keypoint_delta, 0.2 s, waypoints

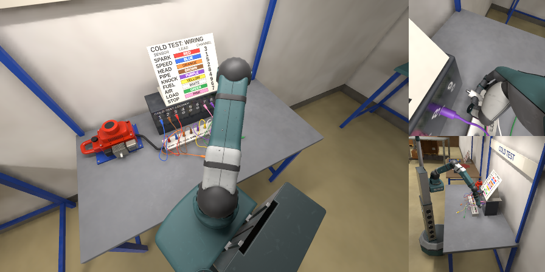R 107 721 766, -55 82 17, 82 49 29, 2, tips 19 35 106, 19 57 108, 7 46 63. Base. Head -46 54. Camera 850, 0 81 59, 100 0 0

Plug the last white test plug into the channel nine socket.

R492512516504503501496498499t501516491i502484490m500500500 B500500500 E500500
